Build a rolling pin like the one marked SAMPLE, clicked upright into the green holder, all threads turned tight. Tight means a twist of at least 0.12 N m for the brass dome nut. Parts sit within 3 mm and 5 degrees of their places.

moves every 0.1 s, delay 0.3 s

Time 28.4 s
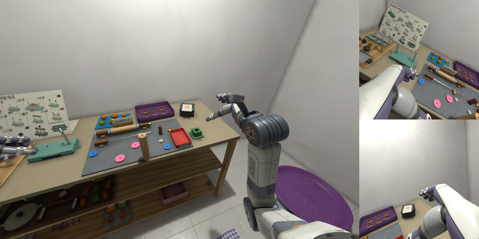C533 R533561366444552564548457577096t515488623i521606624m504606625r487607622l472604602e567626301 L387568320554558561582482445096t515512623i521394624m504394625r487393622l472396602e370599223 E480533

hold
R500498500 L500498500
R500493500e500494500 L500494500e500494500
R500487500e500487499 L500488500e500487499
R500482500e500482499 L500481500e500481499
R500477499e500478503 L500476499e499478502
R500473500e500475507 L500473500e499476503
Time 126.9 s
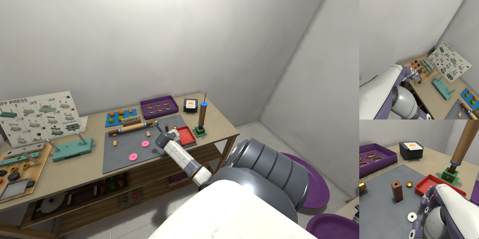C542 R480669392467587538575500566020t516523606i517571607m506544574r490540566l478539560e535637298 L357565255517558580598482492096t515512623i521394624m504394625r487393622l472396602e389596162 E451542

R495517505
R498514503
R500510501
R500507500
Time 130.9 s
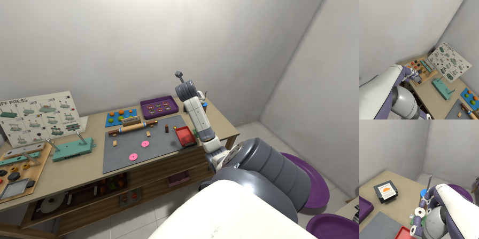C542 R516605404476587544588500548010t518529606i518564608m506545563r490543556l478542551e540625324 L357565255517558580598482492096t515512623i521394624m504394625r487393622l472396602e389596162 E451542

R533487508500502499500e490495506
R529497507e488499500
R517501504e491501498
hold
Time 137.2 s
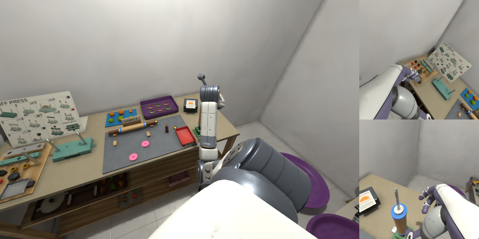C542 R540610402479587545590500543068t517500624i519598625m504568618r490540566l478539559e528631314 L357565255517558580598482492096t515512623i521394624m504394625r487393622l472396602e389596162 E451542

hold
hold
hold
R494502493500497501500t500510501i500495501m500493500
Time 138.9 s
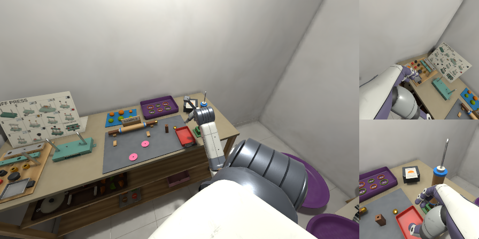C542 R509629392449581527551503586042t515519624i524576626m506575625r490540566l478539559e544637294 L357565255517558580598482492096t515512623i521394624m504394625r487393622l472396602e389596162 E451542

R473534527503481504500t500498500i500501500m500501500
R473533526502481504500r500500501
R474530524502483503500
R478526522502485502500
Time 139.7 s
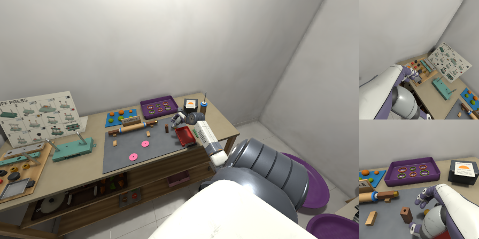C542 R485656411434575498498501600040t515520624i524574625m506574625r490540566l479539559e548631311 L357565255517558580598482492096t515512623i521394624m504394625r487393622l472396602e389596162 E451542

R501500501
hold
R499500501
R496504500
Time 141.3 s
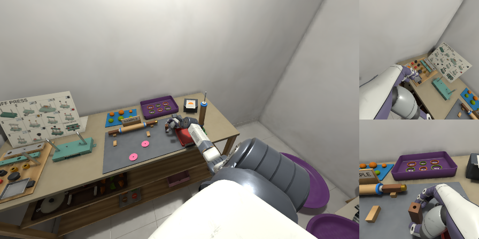C542 R476669413433574494490500600040t515520624i524574625m506574625r490540566l479539559e541630316 L357565255517558580598482492096t515512623i521394624m504394625r487393622l472396602e389596162 E451542

Rt500504500i500495500m500495500
Rt500504500i500495500m500495500
Ri500495500m500496500
Rt500503500i500494500m500495500
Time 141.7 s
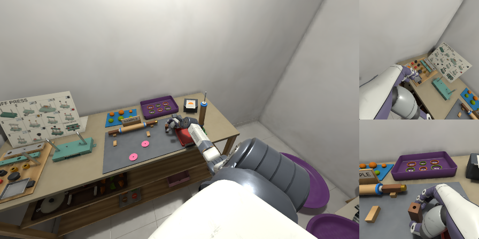C542 R476669413433574494490500600032t515523624i524570625m506570625r490540566l479539559e541630316 L357565255517558580598482492096t515512623i521394624m504394625r487393622l472396602e389596162 E451542

Rt500503500i500494500m500495500
Rt500504500i500494500m500495500
Rt500501500m500495500
Rt500502499i499498499m500499499
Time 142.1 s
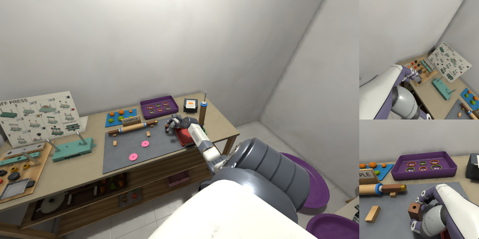C542 R476669413433574494490500600022t515527624i524563626m506564625r490540566l479539559e541630316 L357565255517558580598482492096t515512623i521394624m504394625r487393622l472396602e389596162 E451542

Rt500508498i499496498m500498498r500500499l500500499
Rt501515496i499494498m499496498r500500497l500500497
Rt501515496i499493498m499495498l501500497
Rm500494498r500500497
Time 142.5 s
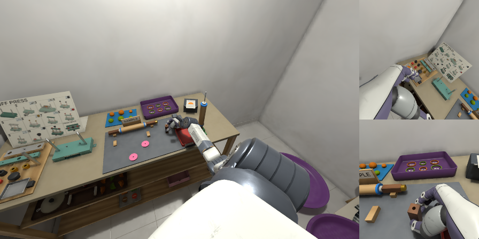C542 R476669413433574494490500600020t515526624i524561626m507561625r490540566l479539559e541630316 L357565255517558580598482492096t515512623i521394624m504394625r487393622l472396602e389596162 E451542

Ri499492498r500500497l501501498
Rr500500497l500500498
Rr500500497l500500498
R500499500i498492497r500500497l500500498
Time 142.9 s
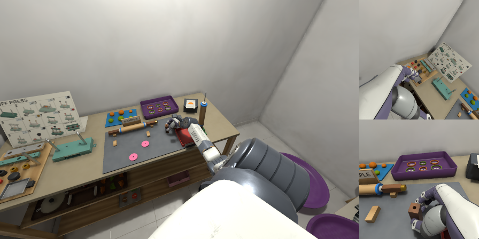C542 R476669413433574494490500600018t515529624i524561626m506562625r490540562l479539556e541630316 L357565255517558580598482492096t515512623i521394624m504394625r487393622l472396602e389596162 E451542

R500493500
R501487500t502514496r500501498l500501498
R504478499500503500500
R508471498500506500500
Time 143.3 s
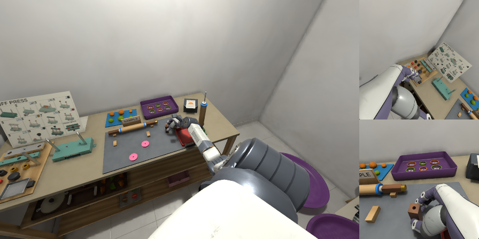C542 R476668413433574494490500600018t515528624i524560626m507561625r491540559l479540553e541630316 L357565255517558580598482492096t515512623i521394624m504394625r487393622l472396602e389596162 E451542

R514466497500510500500r499501499l500501499
R520463496500514500500
R523461495500517500500
R525459495500518500500r500502499
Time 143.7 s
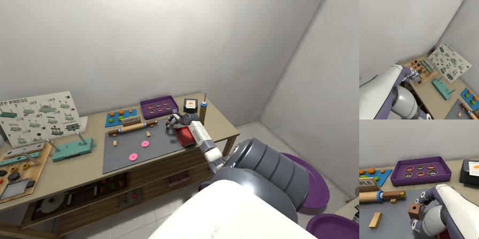C542 R478658413433574498497500600017t515529624i524560626m507561625r491541557l479541552e543630314 L357565255517558580598482492096t515512623i521394624m504394625r487393622l472396602e389596162 E451542

R525460495499518500500
R524460495499518500500
R524460495500518500500
R524460495500518500500
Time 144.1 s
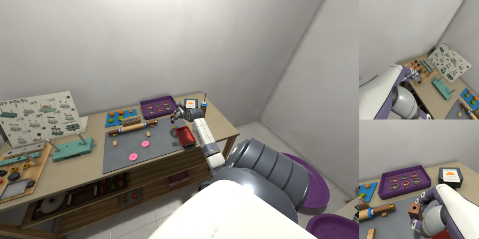C542 R489641412435574515522499598017t515529624i524560626m507561625r490542556l478542551e543633308 L357565255517558580598482492096t515512623i521394624m504394625r487393622l472396602e389596162 E451542

R524460495500518500500
R524459496500518500500
R523460496499517500500
R524459496499518500500
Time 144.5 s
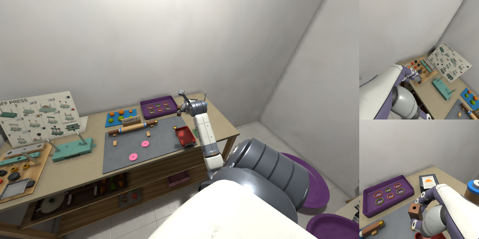C542 R499624410441574532547500588017t515529624i524560626m507561625r490543556l478542551e539634306 L357565255517558580598482492096t515512623i521394624m504394625r487393622l472396602e389596162 E451542

R524459496500518499500
R523459497500518499500
R523459497499518500500t503514497
R523459497499518500500e495481531
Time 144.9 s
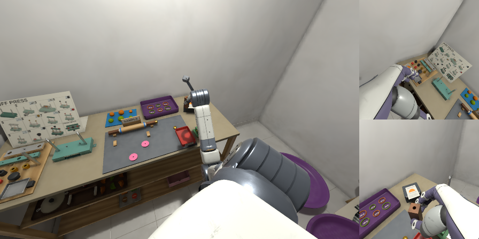C542 R511606409451574546569500572017t515529624i524560626m507561625r490543556l478542551e534632312 L357565255517558580598482492096t515512623i521394624m504394625r487393622l472396602e389596162 E451542

R523461496500517499500e499479531
R525463496500516499500e492479528
R529471496500513500500e483483520
R532480496500509500500e480488512
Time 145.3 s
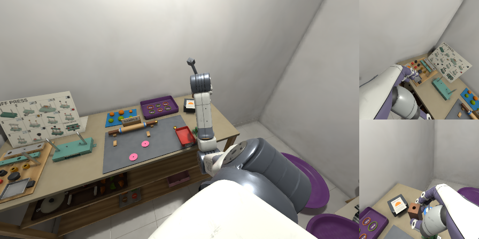C542 R521589407466574558586500551018t516528624i524560626m507561625r490543556l478542551e530626324 L357565255517558580598482492096t515512623i521394624m504394625r487393622l472396602e389596162 E451542

R529491496500505500500e484495504
R525498497e488498501
R515501498e494500499
R506501500e498500499
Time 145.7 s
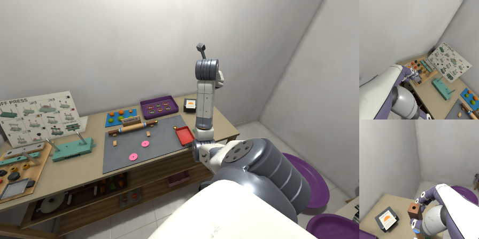C542 R534578406476574563593500536018t516528624i524560626m507561625r490543556l478542551e524618332 L357565255517558580598482492096t515512623i521394624m504394625r487393622l472396602e389596162 E451542

hold
hold
R498501502e495499500
R497502505500501499500e489499499
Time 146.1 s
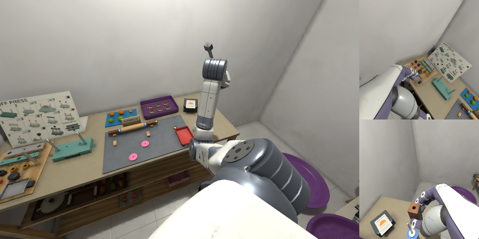C542 R540578405476574563594500535018t516528624i524560626m507561625r490543556l478542551e521618332 L357565255517558580598482492096t515512623i521394624m504394625r487393622l472396602e389596162 E451542

R494504510e484498498
R492506513e486499497
R492508514501501499500
R493509512
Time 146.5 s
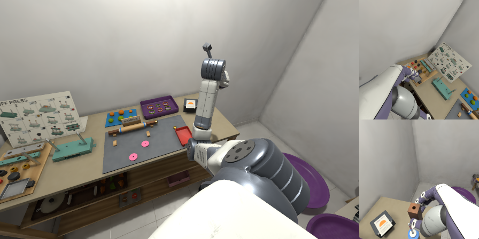C542 R539578407477574563594500534018t516528624i524560626m507561625r490543556l478542551e519618332 L357565255517558580598482492096t515512623i521394624m504394625r487393622l472396602e389596162 E451542

R496509508
R498508504
R499507501
R500506500
